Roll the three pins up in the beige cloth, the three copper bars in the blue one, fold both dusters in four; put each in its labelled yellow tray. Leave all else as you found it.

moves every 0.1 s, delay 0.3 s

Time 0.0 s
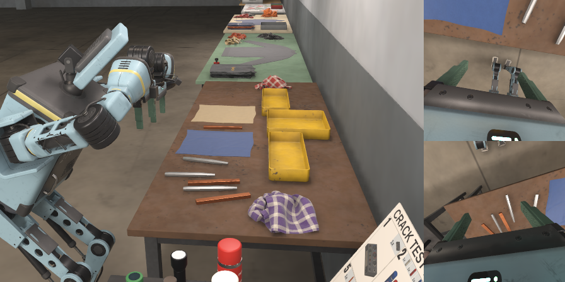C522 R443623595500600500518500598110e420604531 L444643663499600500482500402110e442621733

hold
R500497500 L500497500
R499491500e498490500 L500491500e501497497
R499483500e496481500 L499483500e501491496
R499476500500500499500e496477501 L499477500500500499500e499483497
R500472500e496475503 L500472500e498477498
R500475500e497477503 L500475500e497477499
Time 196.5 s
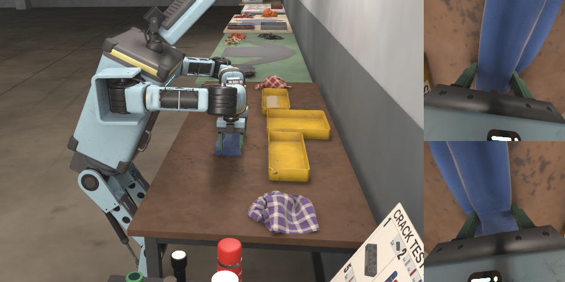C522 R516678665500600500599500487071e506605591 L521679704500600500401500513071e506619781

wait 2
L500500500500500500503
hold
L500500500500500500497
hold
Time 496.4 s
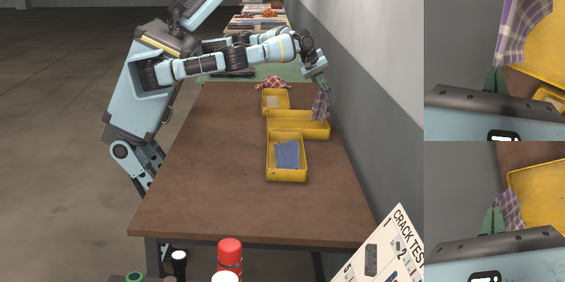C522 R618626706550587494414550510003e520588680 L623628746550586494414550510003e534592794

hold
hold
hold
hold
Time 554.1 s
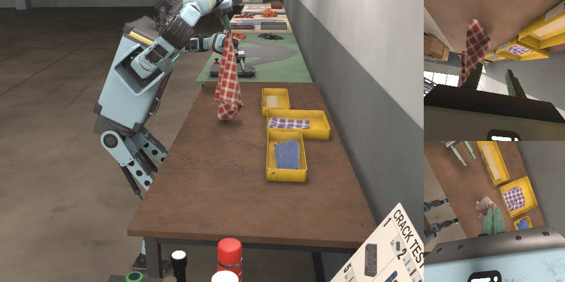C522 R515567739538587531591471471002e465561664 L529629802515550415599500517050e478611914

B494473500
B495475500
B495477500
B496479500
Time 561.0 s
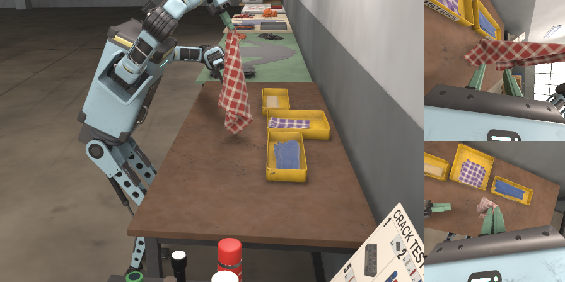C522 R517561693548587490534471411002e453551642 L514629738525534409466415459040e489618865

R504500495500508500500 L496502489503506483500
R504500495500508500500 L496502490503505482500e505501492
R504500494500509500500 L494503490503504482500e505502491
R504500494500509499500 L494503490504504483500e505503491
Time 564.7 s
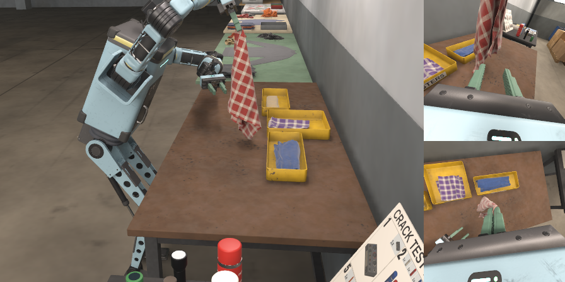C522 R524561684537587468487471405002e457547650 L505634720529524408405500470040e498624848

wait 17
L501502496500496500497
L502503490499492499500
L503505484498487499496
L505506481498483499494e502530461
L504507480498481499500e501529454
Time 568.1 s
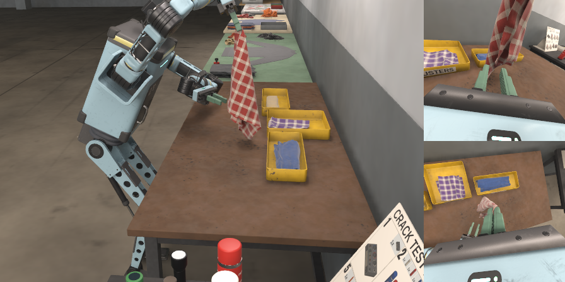C522 R524561684537587468487471405002e457548650 L508640703575518437436500423025e495648808

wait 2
L503501498
L506502496
L509502493
L510501491
L511502490499501499500
L512502491499501499497
L512503491500500500500
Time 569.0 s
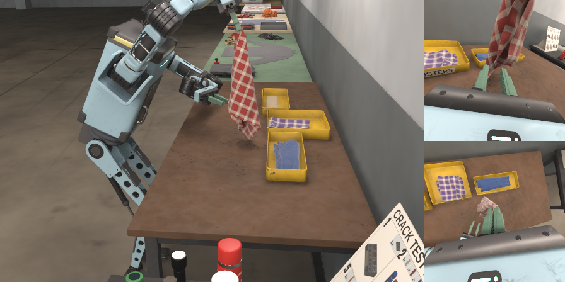C522 R524561684537587468487471405002e457548650 L511641701575518437436500423025e495648807

L511502491e502494495
L509502492
L507501495
L503501498
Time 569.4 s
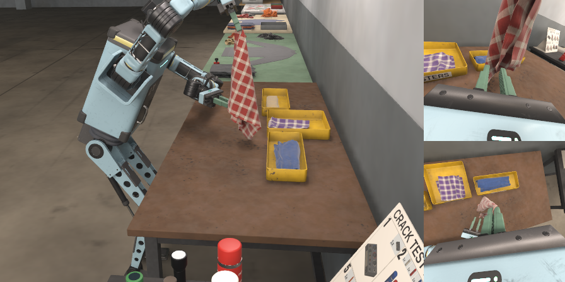C522 R524561684537587468487471405002e457548650 L516641697575517436435500424022e495647805

L501500499
hold
hold
L500501499500500500490
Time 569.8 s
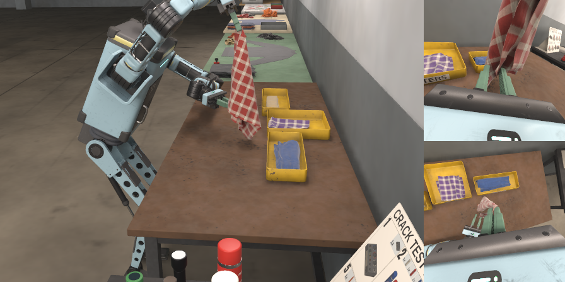C522 R524562684537587468487471405002e457547650 L519642695575517436435500424022e496646804

L500502498500500500478
hold
hold
hold
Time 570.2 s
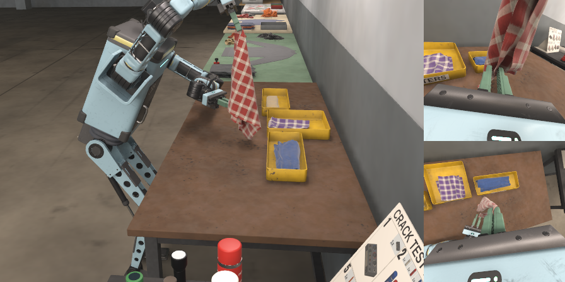C522 R524561684537587468487471405002e457547650 L519642694575517436435500424006e496646804

hold
hold
hold
hold
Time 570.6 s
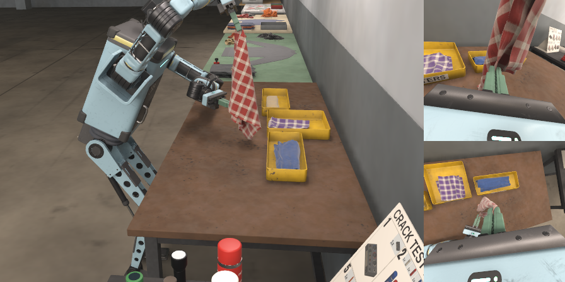C522 R524561684537587468487471405002e457547650 L519643694575517436435500424002e496646804

hold
R501500500502503500500 L502498507502501500500
R502500500505506500500 L504494514505503501500
R504501502508508501500 L507490522508504502500
R504502502510510502500 L509488529511504502500e515474529
R504502502511511502500 L509488532512505502500e514470533
R504501502511511501500 L509487532512505502500e511469533
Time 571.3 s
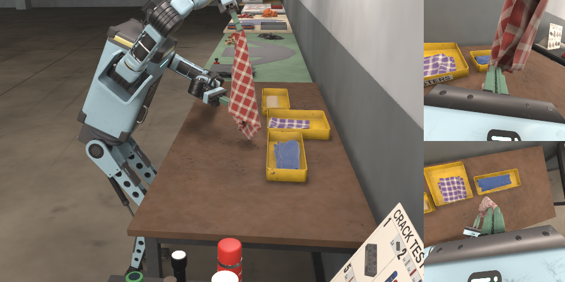C522 R525561684535589470482476405002e458548651 L520641698573521435433503426002e497644807

R504501502510511501500 L509486531512505502500e508469532
R505503501510511501500 L509487531512505502500e506469531
R505503502511511501500 L509486530512504502500e504468529
R505503502511511502500 L509485529512504502500
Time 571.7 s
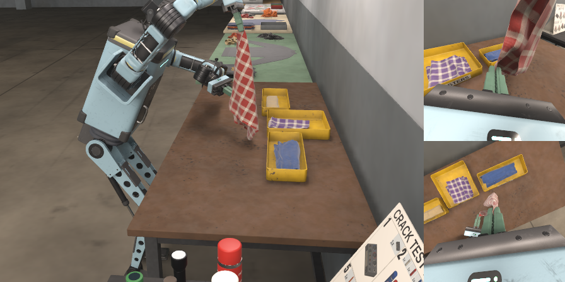C522 R527562685529594480467490406002e460549652 L524636712568534435428514432002e502633820

R504502502511511502500 L509484527512505502500
R504504502511511501500 L509485527512505502500
R504504501511511501500 L509484526512505502500
R504504501511511502500 L509484525512505502500
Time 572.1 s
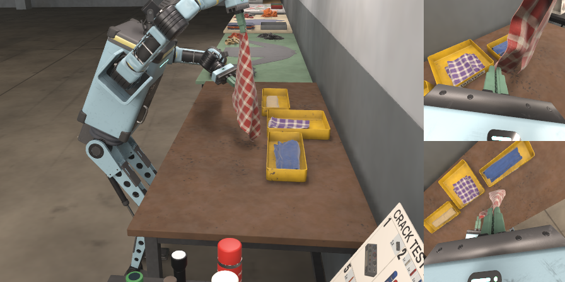C522 R529563685524597491452503412002e462550652 L528630725563547438423523440002e504619833

R504505502511511502500 L509483524512505502500
R505506502511511501500 L509483524512504503500
R505505501511511501500 L509482523512504502500e495474510
R504505501511511501500 L508482522512505502500e495476508
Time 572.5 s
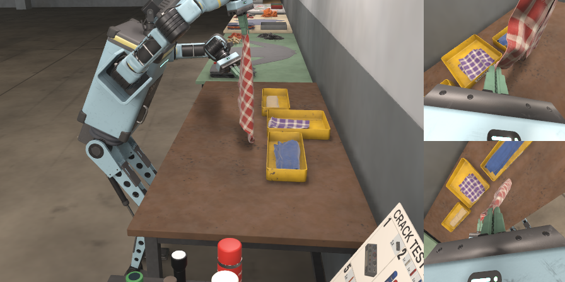C522 R531565686521598503438516423002e463552651 L532623736557559443418530451002e502608843

R504506502511511502500e498505492 L508482521512505502500e496479506
R504507502511510502500 L509481520512505502500
R504507502510511501500 L509481520512504502500
R504508502510511501500 L509482519512504502500
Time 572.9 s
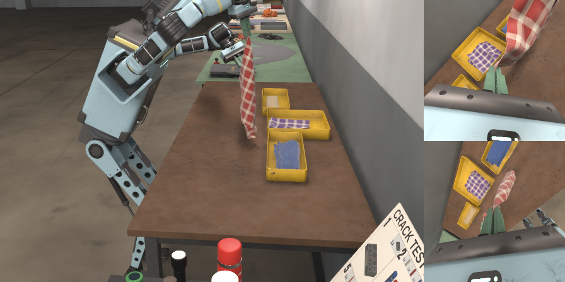C522 R532568687521597516426526438002e464555648 L535615746551571451414535463002e500597847

R504507502511511501500 L509481517512504502500
R505508501511511502500 L508480516512505502500
R505509501511511502500 L508480515512505502500
R504509502511511501500 L508480514512504502500
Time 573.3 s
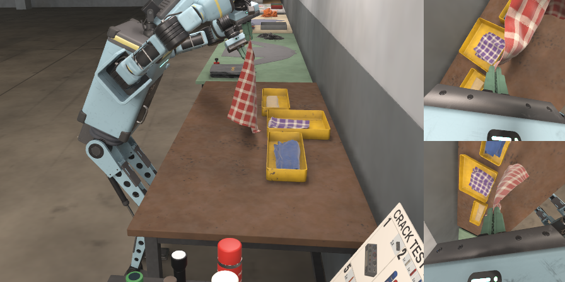C522 R534571688522594527417533455002e463558644 L539607754545580461411538475002e499589848

R504509502511511501500 L508480513512504502500
R504509502511511502500 L508479512512505502500
R504509502511511502500 L508479512511505502500
R505510501511511501500 L508479511511505502500
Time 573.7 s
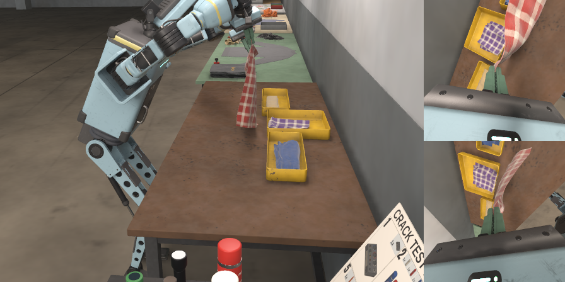C522 R536575689525589539410536476002e462563639 L543598761540587473408539488002e498582844

R504510501511510501500 L508479510512504501500e496478483
R504510501510510501500 L508480509512504501500
R503508501508509501500 L506483507509504501500
R503506501506506501500 L504488506507503501500e496488490
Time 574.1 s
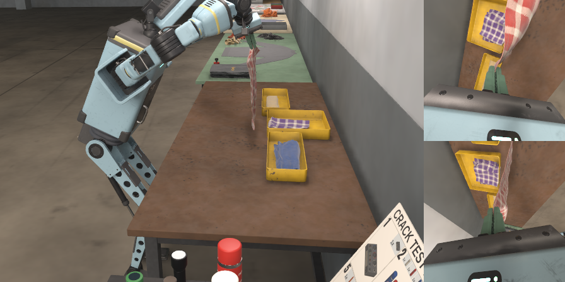C522 R538579689530582548407536497002e460567633 L547589766536592485407536502002e498575838

R502503501504503501500 L502494504e496490495
hold
L500500500
hold
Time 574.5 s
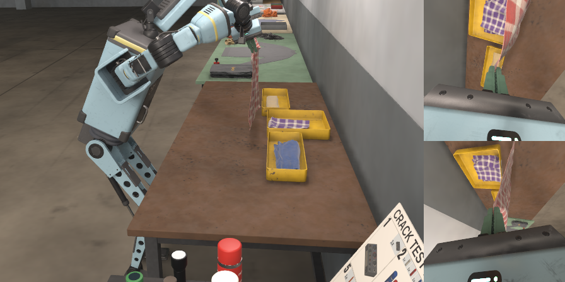C522 R540582690534577553407534511002e458571629 L549582769534594496407534511002e496567831

hold
hold
hold
hold
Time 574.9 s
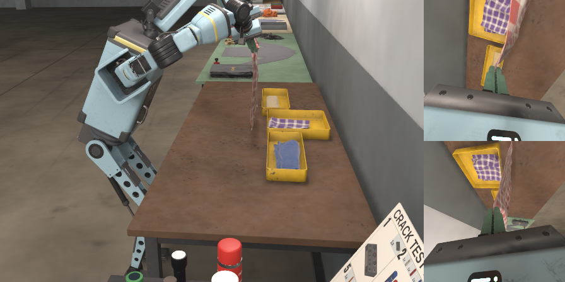C522 R540582690534577554407534511002e458572629 L549582769534594496407534511002e496566831

hold
hold
hold
hold
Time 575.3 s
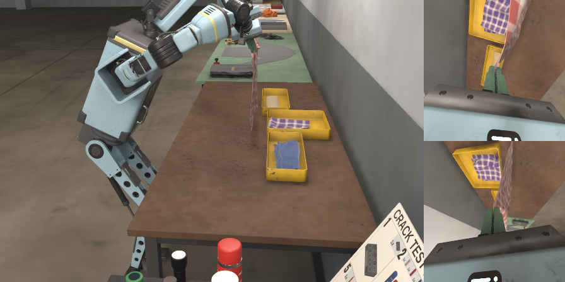C522 R540582690534577554407534511002e458572629 L549582769534594496407534511002e496566831

hold
hold
hold
hold
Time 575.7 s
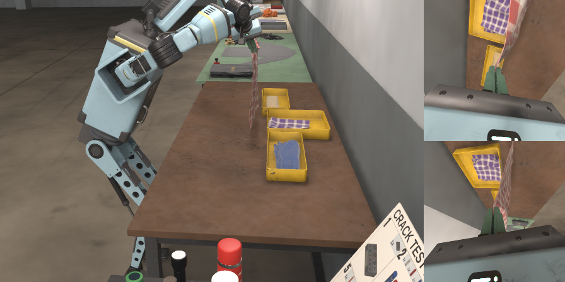C522 R540582690534577554407534511002e458572629 L549582769534594496407534511002e496566831

hold
hold
hold
hold
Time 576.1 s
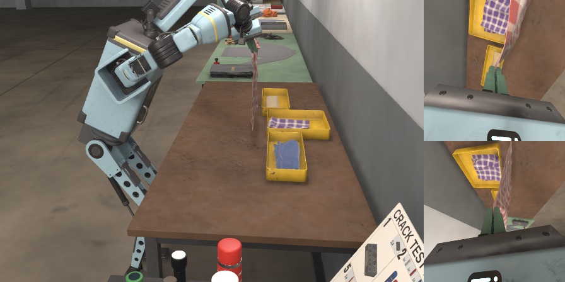C522 R540582690534577554407534511002e458572629 L549582769534594496407534511002e496566831

hold
R500506500 L501505500
R500514500 L501512500
R501522499 L501520500
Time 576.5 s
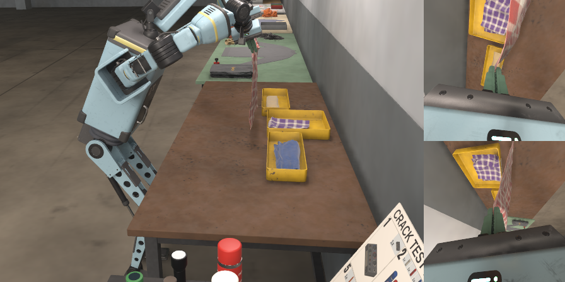C522 R540582690534577554407534511002e458572629 L549582769534594496407534511002e496566831

R500526499499500499500e495508492 L500524501
R494528501 L495525502
R488525501500500500500 L489523502
R481520502 L481519502501501501500
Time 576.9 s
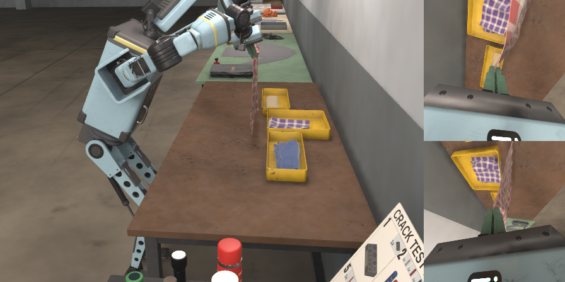C522 R540589690534577554407534511002e458574627 L549588769534594496407534511002e497569833

R475514502500500502500 L476514503501500502500
R472510503 L473510504500500502500
R472509503501500502500 L472509505500500502500
R472510503501500503500 L472511504500500503500e496502512
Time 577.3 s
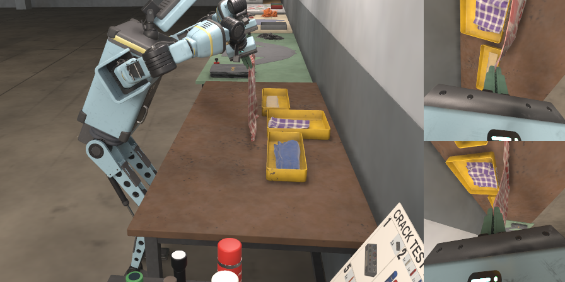C522 R534599690535577553407534511002e453578622 L543598770533594496407533512002e498574838

R473511503 L473512503e496501511
R473513503500500503500 L474513503501500503500e497502509
R474514503500500503500 L474514503501500503500
R475516503500500504500 L475516504501500504500
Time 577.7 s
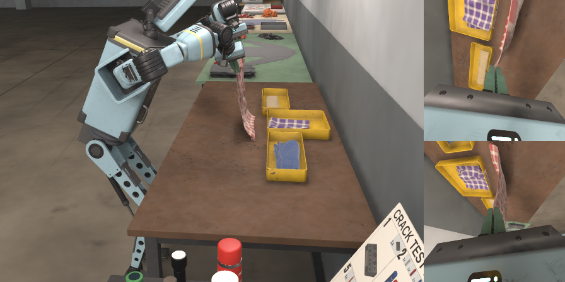C522 R522603692532578554406531512002e446581617 L531602771531595496406531511002e496575844

R475516503501500504500 L475516504500501504500
R475517503501499504500 L476517503500500504500
R476518503500499503500e486505494 L477518503500500503500
R477518503500500504500 L477519502501500504500
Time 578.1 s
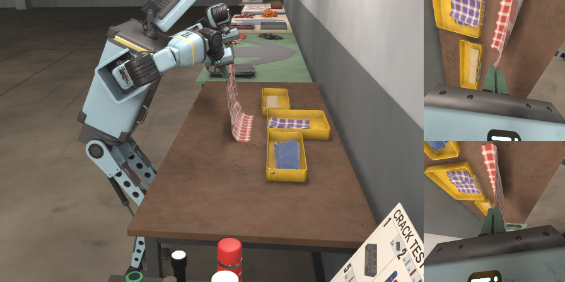C522 R510610693529579554404527512002e440584614 L520608773527596497404527511002e495577848

R477518503501500504500 L477520503501500505500
R478520502501500504500 L478520503501500505500
R479521502500500505500 L478521503500500504500e499506504
R479521503500500505500 L479522502500500504500e500507503
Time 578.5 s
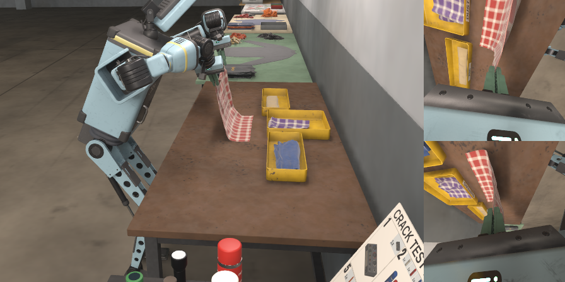C522 R500617694525580554403522512002e434587611 L510616774521598498403522512002e495580851

R479521503500500505500 L480522502500500505500e501509502
R480522502500500505500 L480522503501500506500e501508502
R481523502500500506500 L480523503501500506500
R481523502499500506500 L481523502501500505500
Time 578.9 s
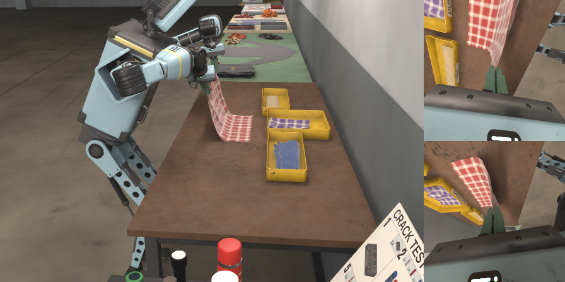C522 R491626695519581555402516512002e430591609 L500626775516599498402516512002e495584853

R482524502498500505500 L483523502500501505500
R486519502499500504500 L486519501500501504500
R490513502500500504500 L490514502501500504500
R495507501 L495507501
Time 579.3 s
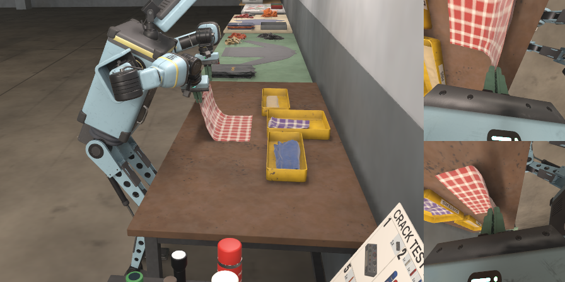C522 R483637696513583554401508512002e426595607 L492636776508600499401508512002e495588854

L498502500
hold
hold
hold
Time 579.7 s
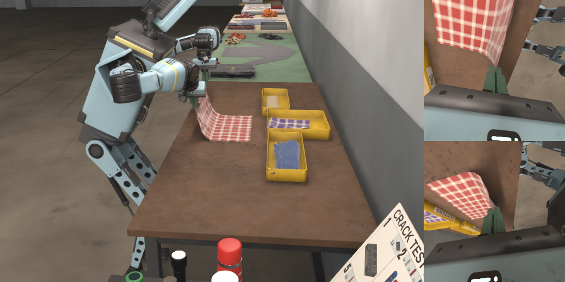C522 R479642697509584554401504512002e426597607 L488641777503600500401503512002e496591854

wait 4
R505501500499500501500 L506501500500500501500
R512502501499500502500 L513502501500500502500
R519503502500500504500 L521503502500500504500
R524503503500500505500e526491508 L526503502500500504500
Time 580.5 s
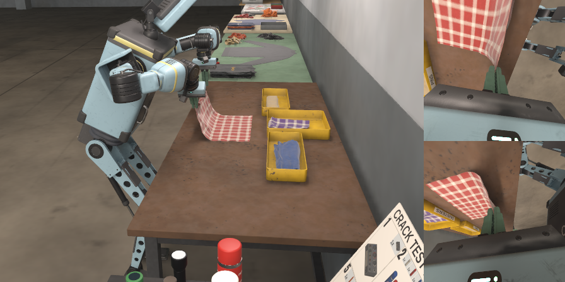C522 R479642697509584554401504512002e426597607 L488640777503600500401503512002e496591854

R526504501499500505500e526489509 L527504501499499504500
R527506500499500504500 L527506500498499504500
R526508498499500504500 L527508498497500505500
R526508497498500504500 L527508497497500505500
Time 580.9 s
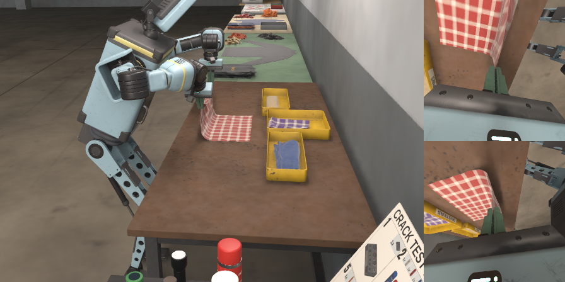C522 R485642697506585553401499512002e434594609 L495641777499600500401499512002e496594855

R526510497498500504500 L526511497497500504500
R525512497499500504500 L525513497496500504500e502507497
R524515497500500504500 L524514496495499504500
R523517497500500504500 L523515496494499504500
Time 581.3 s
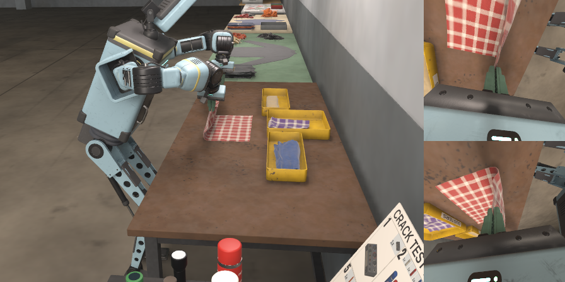C522 R498646697499586551401492511002e445592614 L508645777491600496401492512002e497598854

R522518497500500503500 L521516496494499504500
R522519497500500503500 L519516497495499504500
R520520497500500504500 L516515497495499504500
R519521497499500504500 L514515497495499504500
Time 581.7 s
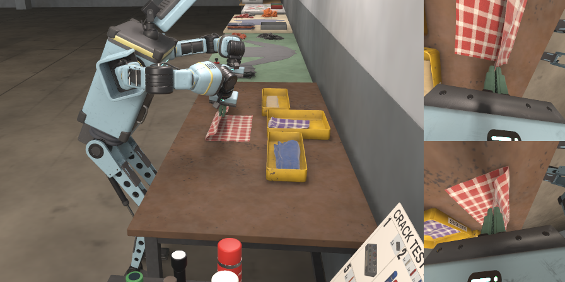C522 R509652696493586551402486511002e454594619 L518651775485598489402486512002e498602853

R518522498499500504500 L513514497495499505500
R517522498498500503500 L511514497495499504500
R514518498498500503500 L509512498496499503500
R510513498 L506508499497499502500
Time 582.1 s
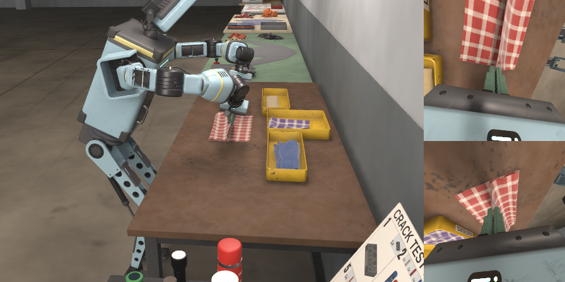C522 R518660694488586551403480511002e462598624 L526658774479596481403481512002e498608851

R505506499
R501502500
hold
hold
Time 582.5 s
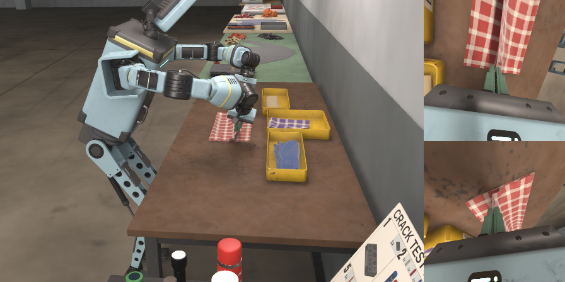C522 R524668694484586549404476511002e468602629 L530663773474593475404476512002e499612850

hold
R502502500500500501500 L500500499499500500500
R503504500 L499499498497499500500
R505507500499500501500 L497499498496499499500
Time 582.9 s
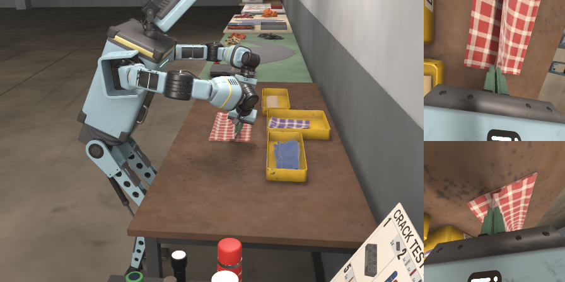C522 R524669694485586549403477511002e468602629 L530663773474593475403477511002e499612850

R506509499498500501500 L496498497495499498500
R507510499 L496498496494499498500
R507510499499500501500 L497498497494499499500
R506509499499500501500 L498498498495499499500
